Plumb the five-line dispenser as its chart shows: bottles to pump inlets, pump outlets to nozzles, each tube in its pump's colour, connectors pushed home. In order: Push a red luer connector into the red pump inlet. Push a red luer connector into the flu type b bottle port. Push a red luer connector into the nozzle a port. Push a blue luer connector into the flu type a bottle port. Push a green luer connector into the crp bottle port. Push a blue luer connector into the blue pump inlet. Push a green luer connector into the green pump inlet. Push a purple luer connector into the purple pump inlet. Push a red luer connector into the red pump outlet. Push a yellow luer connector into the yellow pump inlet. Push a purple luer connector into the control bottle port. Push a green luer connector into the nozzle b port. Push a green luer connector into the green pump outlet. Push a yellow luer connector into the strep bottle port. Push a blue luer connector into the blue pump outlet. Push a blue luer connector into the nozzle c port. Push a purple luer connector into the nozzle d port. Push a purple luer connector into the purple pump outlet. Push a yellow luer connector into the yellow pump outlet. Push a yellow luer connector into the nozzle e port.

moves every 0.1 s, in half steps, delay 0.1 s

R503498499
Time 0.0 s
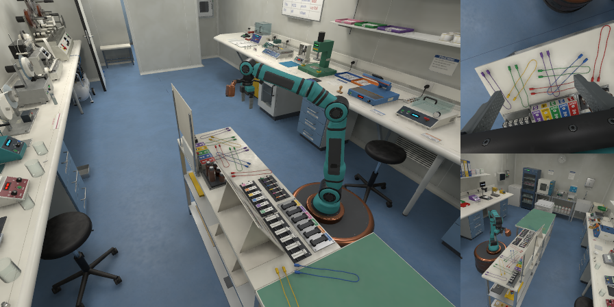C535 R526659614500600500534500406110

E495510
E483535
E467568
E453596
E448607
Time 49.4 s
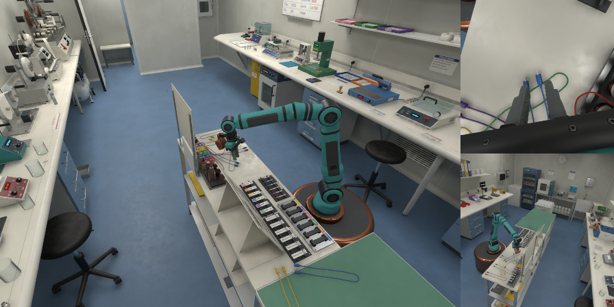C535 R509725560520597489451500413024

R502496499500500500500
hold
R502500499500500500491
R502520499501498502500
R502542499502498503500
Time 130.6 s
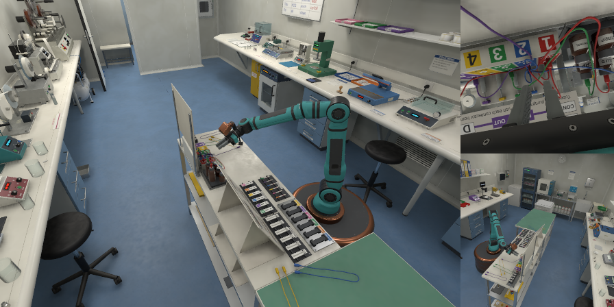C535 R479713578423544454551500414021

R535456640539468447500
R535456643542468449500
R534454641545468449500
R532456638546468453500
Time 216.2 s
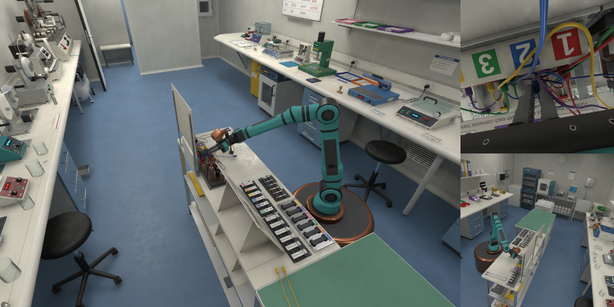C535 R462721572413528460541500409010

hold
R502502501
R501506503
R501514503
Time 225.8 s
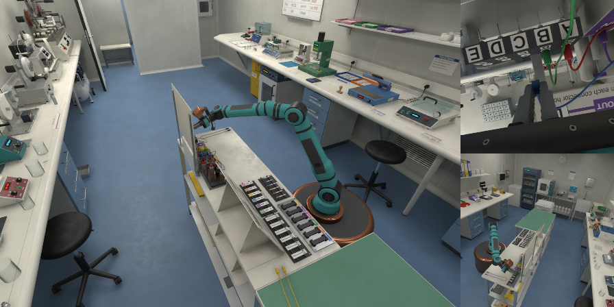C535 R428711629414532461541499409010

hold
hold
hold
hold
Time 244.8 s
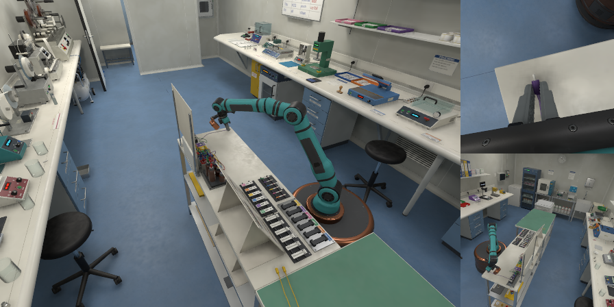C535 R495735668526596511540500408011

R440428417478500549500
R426440400473500562500
R417448390470500568500
R415452386470500570500
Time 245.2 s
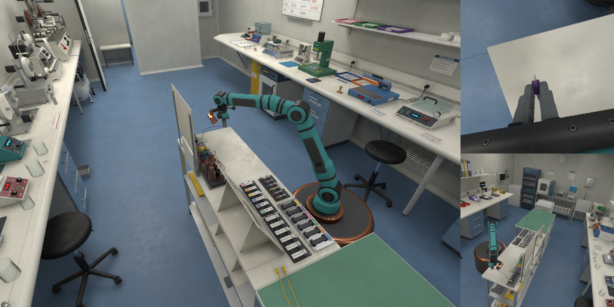C535 R488724658506600503540500409011

R414454383469500571500
R414456383469500571500
R416458384468500573500
R415466386468500573500
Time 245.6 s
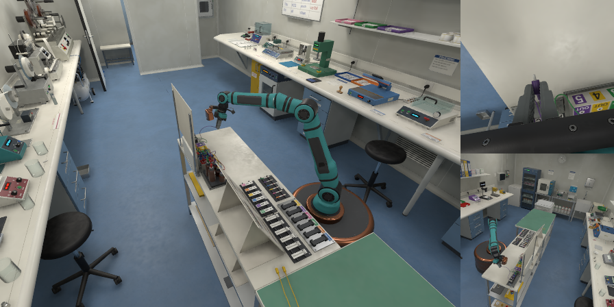C535 R474717641470595487541500409011

R417474387467500575500
R416484388467500575500
R419492392467500575500
R423502399468500571500
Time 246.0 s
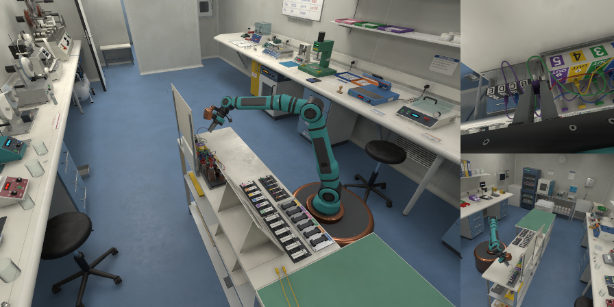C535 R461713623438573472541500409011

R429508410469502567500
R443510428474502556500
R458508443480502544500
R474506466488502527500
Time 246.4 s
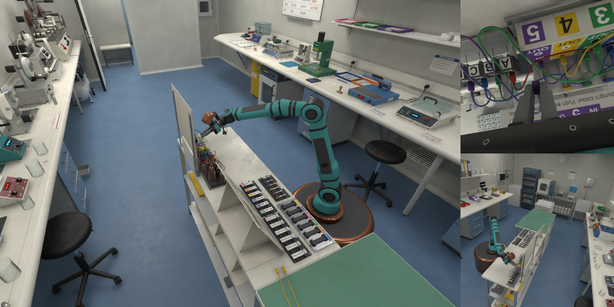C535 R449714608417541462541500409011

hold
hold
R502496496
hold
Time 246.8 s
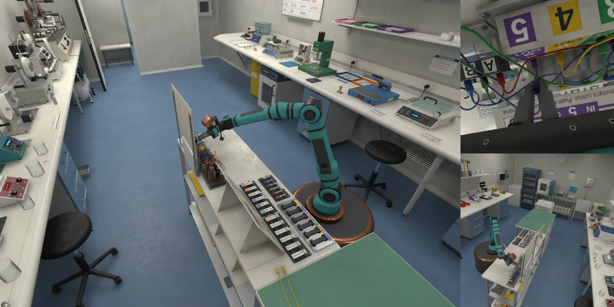C535 R445715604413529461541500409011

hold
hold
R512500499
R522504499499500502500
R527516499
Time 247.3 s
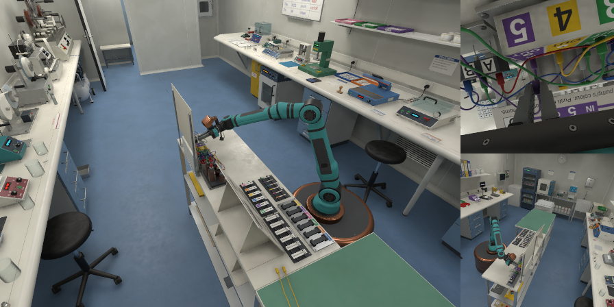C535 R446715604413529461541500409011

R524528500
R507538503
R490536507
R473524512
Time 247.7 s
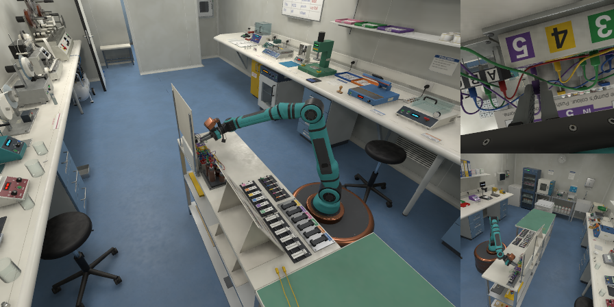C535 R449719604412528461541500409011

R461510513
R464496512
R476490509
R502490501
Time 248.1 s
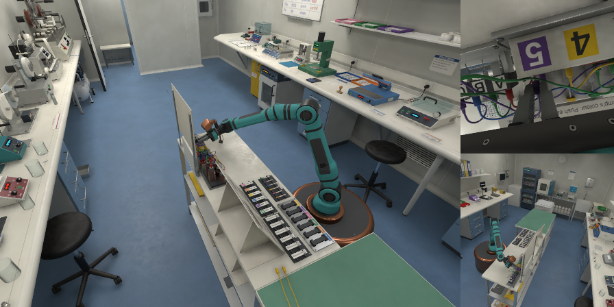C535 R443722606413529461541500409011

R524490491
R534494487
R532494488
R521498492
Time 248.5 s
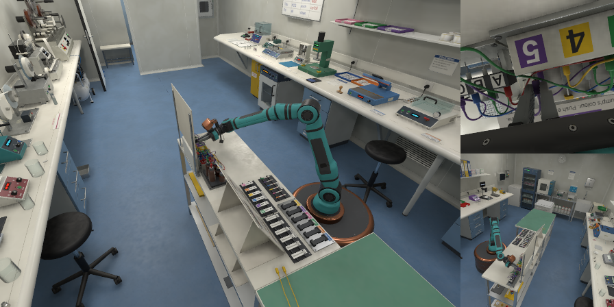C535 R446721606412528461541500409011

R513498495
hold
hold
R503496499
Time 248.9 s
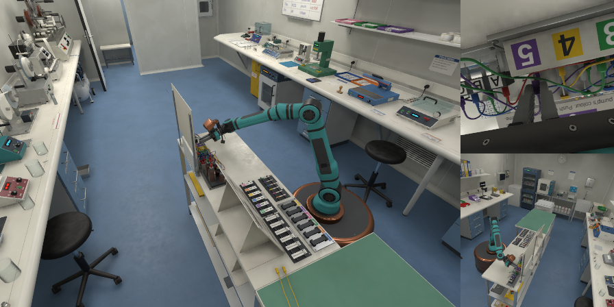C535 R447721605412528461541500409011

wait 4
R501494498
hold
hold
R503496499
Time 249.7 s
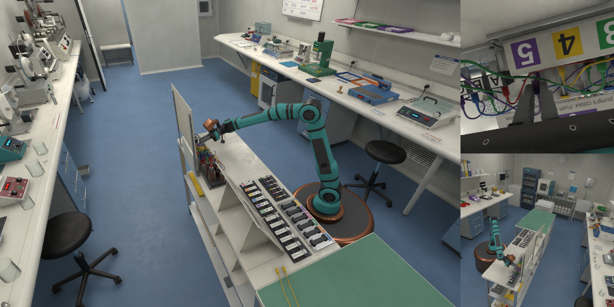C535 R447721605412529461541500409011

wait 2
R504502500
R504508500
R504514500
R502518501
R503522499
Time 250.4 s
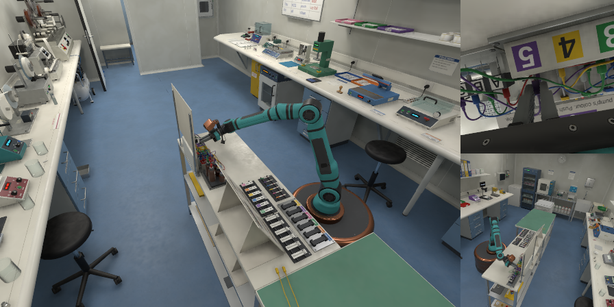C535 R447722605412528461541500409011

R503526499
R503524499
R503518499
R503508499
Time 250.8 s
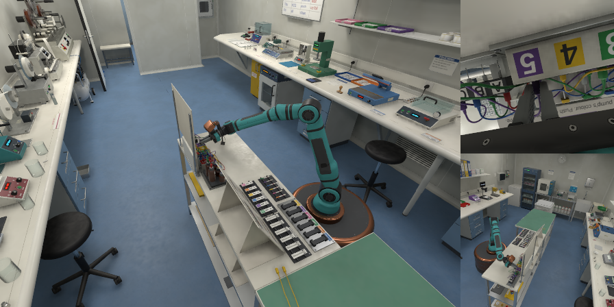C535 R447724605412527461541500409011

R503500499
hold
hold
hold
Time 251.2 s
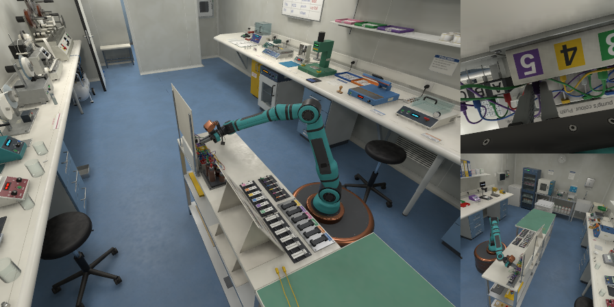C535 R447724605412527461541500409011

R503482499
R501464498
R493444495
R488432492
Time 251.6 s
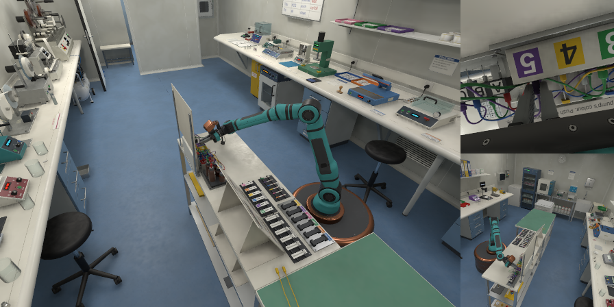C535 R447723605413529461541500409011

R488450492
hold
hold
hold
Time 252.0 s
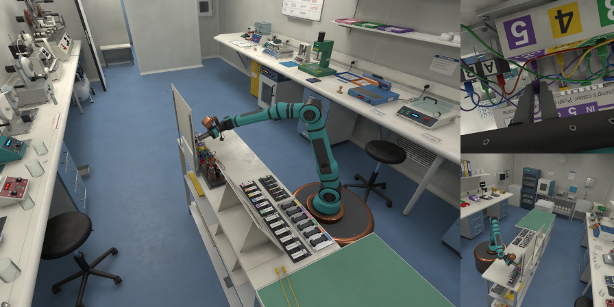C535 R445715604413529461541500409011

hold
hold
R506482501
R515470505
R536468514
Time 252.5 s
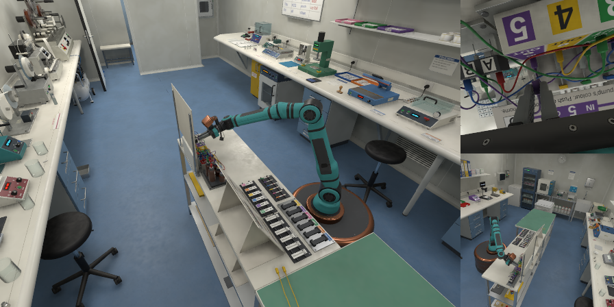C535 R445714604412528461541500409011

R554480522
R565504527
R563526526
R545550518
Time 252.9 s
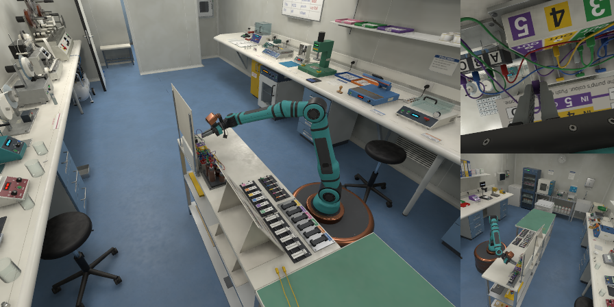C535 R453712607412528461541500409011

R517562505
R483554490
R453534477
R437512470
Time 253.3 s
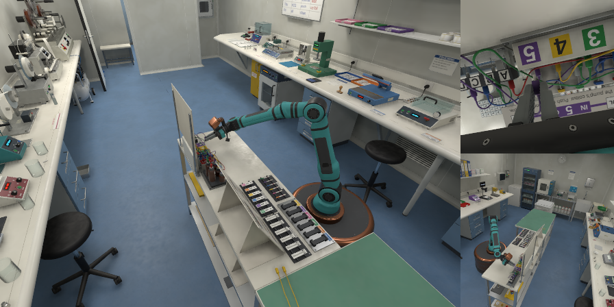C535 R455721609412528461541500409011

R436500467
R461494480
R492492494
R510490502
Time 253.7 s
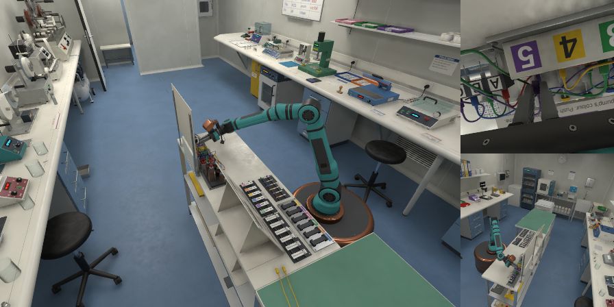C535 R446722604413529461541500409011

hold
hold
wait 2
R503502497
R503506497
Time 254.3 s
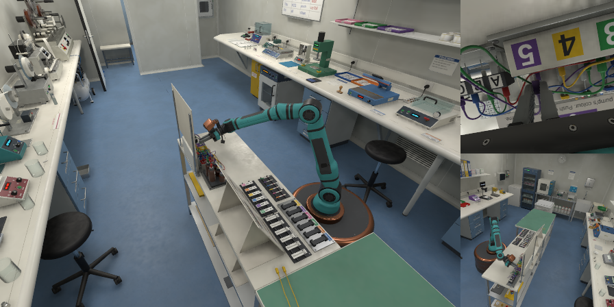C535 R447721605412529461541500409011

R503514497
R503518499
R503522499
R503524499
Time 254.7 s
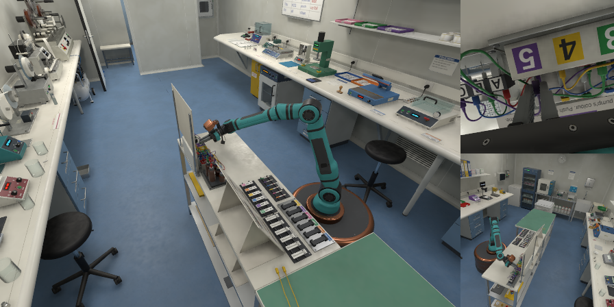C535 R447723605412528461540500409011

R503524499
R501518498
R503504499
R503496499
